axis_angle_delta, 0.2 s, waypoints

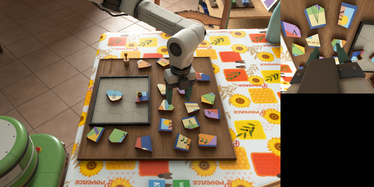R 815 -46 60, -1 0 -100, -97 -26 1, 58. Base. Camera 730 -780 759, -5 74 -68, 100 3 -4

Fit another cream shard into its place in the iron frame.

position: 3.8 -0.6 -0.4; rotation: 0.09 -0.20 -0.98 2.2
base: 0.0 0.0 0.0
